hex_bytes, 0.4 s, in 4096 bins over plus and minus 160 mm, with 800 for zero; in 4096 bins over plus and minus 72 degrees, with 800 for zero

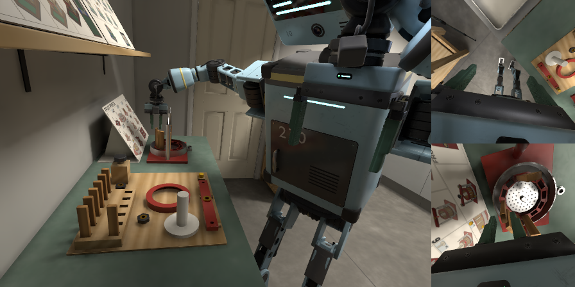R -283 342 1150, 0 100 0, 99 0 15, 30. L 186 110 324, 0 100 0, -69 0 72, 110. Base. Camera 494, 3 34 94, 100 -8 0

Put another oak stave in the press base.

3FB7B67157FC7F6707BA7800800800800800800000800800800
